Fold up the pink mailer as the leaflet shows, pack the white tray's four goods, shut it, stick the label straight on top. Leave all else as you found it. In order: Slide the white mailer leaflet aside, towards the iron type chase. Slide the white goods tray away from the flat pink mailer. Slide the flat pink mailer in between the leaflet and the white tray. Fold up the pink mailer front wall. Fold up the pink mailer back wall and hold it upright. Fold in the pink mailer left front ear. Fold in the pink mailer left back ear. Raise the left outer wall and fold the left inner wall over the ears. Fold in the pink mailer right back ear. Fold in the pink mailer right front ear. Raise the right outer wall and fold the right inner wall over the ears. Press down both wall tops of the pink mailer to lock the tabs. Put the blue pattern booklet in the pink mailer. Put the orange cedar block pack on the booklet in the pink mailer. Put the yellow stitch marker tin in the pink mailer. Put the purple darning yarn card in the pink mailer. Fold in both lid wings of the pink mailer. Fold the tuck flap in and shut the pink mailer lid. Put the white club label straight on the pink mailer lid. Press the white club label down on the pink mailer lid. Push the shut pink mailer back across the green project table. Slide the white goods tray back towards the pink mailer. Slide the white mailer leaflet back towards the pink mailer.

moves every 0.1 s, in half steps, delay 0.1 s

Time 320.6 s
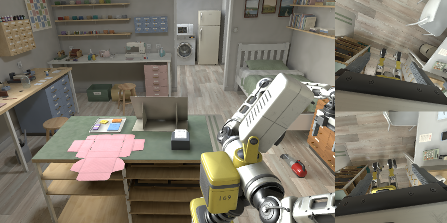C525 R657636394500600500509500400110e615596337 L661638458500600500510500400110e618596514

B513500500
B506500500
hold
hold
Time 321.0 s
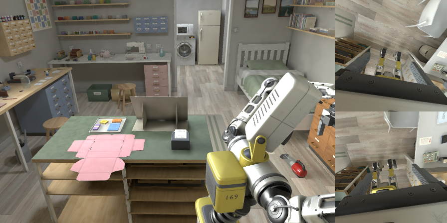C525 R660636395500600500509500400110e619596337 L664638458500600500510500400110e621596515

hold
hold
hold
B504500504
B509500511
